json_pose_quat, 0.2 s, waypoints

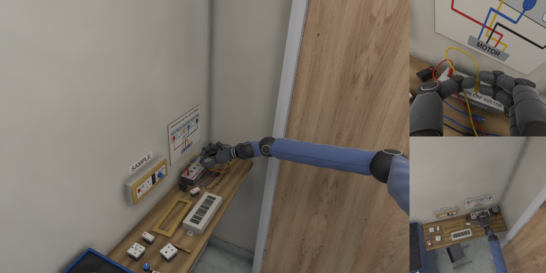R 1083 -141 973, 69 59 -41, 72 -61 33, 3, tips 0 -14 159, 15 10 160, -15 13 161. Base. Camera 83 264 1663, 82 -34 -47, -38 -92 1
{"arm": {"position": [1.083, -0.141, 0.973], "rotation": [0.091, -0.721, -0.433, -0.534], "gripper": 0.003, "thumb": [0.000, -0.014, 0.159], "index": [0.015, 0.010, 0.160], "middle": [-0.015, 0.013, 0.161]}, "base": [0.000, 0.000, 0.000]}

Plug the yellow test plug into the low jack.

{"arm": {"position": [1.091, -0.133, 0.971], "rotation": [0.135, -0.711, -0.371, -0.582], "gripper": 0.000, "thumb": [0.000, 0.005, 0.145], "index": [0.015, -0.004, 0.151], "middle": [-0.015, -0.005, 0.150]}}
